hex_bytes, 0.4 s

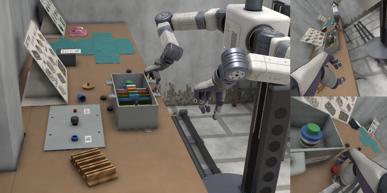R 49 720 1764, 0 100 0, -81 0 58, 38, tips 16 20 124, 23 73 125, 6 73 125, -10 40 66, -22 39 59. L 221 532 1100, -1 100 0, 43 0 -90, 35, tips 15 -22 125, 24 -71 125, 6 -72 126, -10 -40 66, -21 -39 59. Base. Camera 752, 1 40 92, 100 -3 0

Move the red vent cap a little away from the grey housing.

8017F78B4800800800B8A7F48218008007C88008007BA800800800800800800800800800800800800800A32800800800800800800800800800800800800800800800800800800
